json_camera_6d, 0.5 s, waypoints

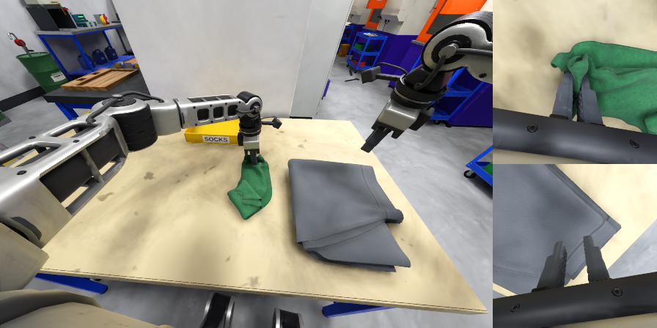R 304 -51 403, 2 57 82, 66 -62 42, 23. L 28 -15 601, 11 73 68, -3 68 -73, 7. Base. Head 11 45. Camera 429, 0 -71 -70
{"right": {"position": [0.304, -0.051, 0.403], "rotation": [-0.751, -0.533, 0.390, 0.660, -0.622, 0.421], "gripper": 0.023}, "left": {"position": [0.028, -0.015, 0.601], "rotation": [0.994, -0.055, -0.099, -0.034, 0.684, -0.729], "gripper": 0.007}, "base": [0.000, 0.000, 0.000], "head": [0.201, 0.781]}

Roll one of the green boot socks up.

{"right": {"position": [0.304, -0.051, 0.404], "rotation": [-0.751, -0.532, 0.390, 0.660, -0.622, 0.421], "gripper": 0.023}, "left": {"position": [0.028, -0.011, 0.599], "rotation": [0.995, -0.050, -0.092, -0.034, 0.677, -0.735], "gripper": 0.007}, "base": [0.000, 0.000, 0.000], "head": [0.201, 0.781]}
